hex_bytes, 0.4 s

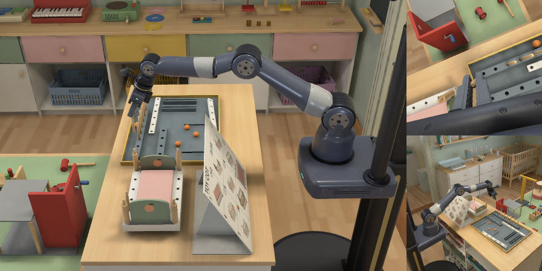R -293 967 1515, -42 91 5, 13 0 99, 9. Base. Camera 1196, -1 58 81, 100 2 0

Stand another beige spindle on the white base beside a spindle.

7BB35A6B4835807770FFF800800800
